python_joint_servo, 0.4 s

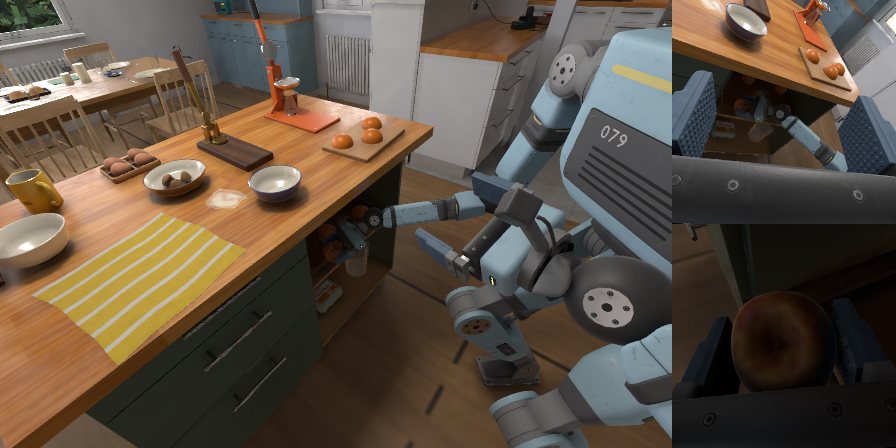R joints 4 13 0 82 -135 31 -54, 636 -348 134, 83 26 -50, 42 -87 25, 67. L joints 54 54 -54 133 53 -24 -132, 494 110 640, 49 -87 -7, -79 -47 39, 94. Torso joints 260. Camera 661 405 894, -4 -76 -65, -99 10 -5
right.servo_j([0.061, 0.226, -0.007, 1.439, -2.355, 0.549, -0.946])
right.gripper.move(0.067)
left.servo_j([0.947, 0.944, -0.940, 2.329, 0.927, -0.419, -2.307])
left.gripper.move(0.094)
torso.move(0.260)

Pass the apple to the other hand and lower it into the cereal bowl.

right.servo_j([-0.034, 0.121, -0.059, 1.621, -2.531, 0.514, -0.944])
right.gripper.move(0.057)
left.servo_j([0.946, 0.944, -0.940, 2.330, 0.925, -0.420, -2.307])
